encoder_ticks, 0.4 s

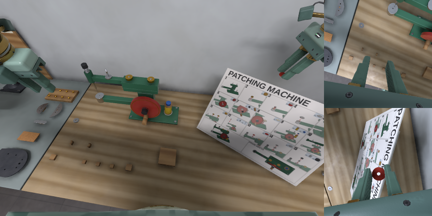R joints 82 64 -56 90 143 -130 -7, 479 -378 333, 4 25 -97, 99 -15 0, 25. L joints 102 74 -84 120 127 -112 83, 422 342 321, 20 -1 -98, 0 -100 1, 31. Torso joints 374. Base. Head 0 52. Camera 129 0 603, 61 0 -79, 0 -100 0
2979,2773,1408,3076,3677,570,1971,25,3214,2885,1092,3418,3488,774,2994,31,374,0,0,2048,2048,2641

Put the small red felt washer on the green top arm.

2852,2733,1411,3227,3514,745,2011,0,3214,2885,1092,3418,3488,774,2994,31,374,0,0,2048,2048,2641
